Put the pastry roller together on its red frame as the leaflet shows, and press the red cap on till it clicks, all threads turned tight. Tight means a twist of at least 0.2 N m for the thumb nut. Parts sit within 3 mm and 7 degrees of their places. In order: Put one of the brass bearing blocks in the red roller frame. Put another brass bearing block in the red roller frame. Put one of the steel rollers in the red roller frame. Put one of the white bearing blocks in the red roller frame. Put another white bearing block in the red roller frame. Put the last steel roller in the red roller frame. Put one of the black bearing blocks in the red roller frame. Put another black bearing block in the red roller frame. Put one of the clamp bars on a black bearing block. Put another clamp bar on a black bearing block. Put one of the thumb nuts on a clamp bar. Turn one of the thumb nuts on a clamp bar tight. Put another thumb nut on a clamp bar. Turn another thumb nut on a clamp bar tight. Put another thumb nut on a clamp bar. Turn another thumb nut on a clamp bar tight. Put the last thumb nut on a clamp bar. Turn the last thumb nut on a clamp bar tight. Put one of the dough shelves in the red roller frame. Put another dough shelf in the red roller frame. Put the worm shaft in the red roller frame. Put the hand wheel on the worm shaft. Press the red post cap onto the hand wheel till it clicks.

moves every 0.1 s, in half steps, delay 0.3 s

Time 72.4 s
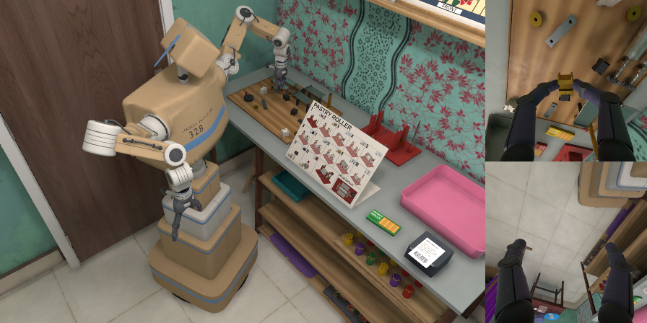C543 R449777467500600500550500586126t500426646i500574647e401681465 L544803704500600500549500587016t500516645i500484646e499706707

B545483491
B549481491
B551481491
L498496499 B552480490
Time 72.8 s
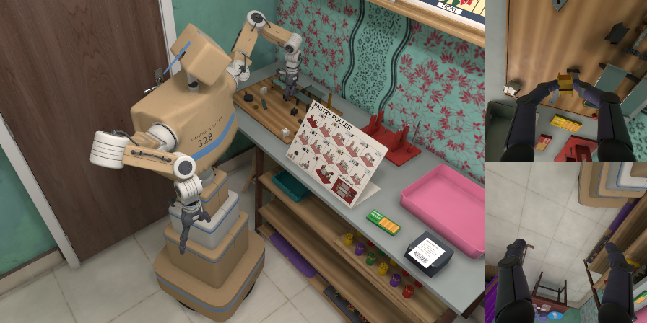C543 R458777453500600500552500585126t500426646i500574647e410681452 L558803688500600500551500586016t500516645i500484646e513706691

B551481490
B549482491
B547482492
B543483492
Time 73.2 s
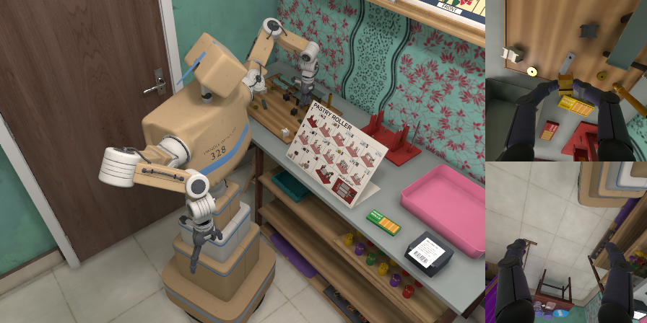C543 R469777434500600500555500584126t500426646i500574647e421681434 L577803666500600500554500584016t500516645i500484646e531706670

B540485492
B534487493
B529489495
B523492496
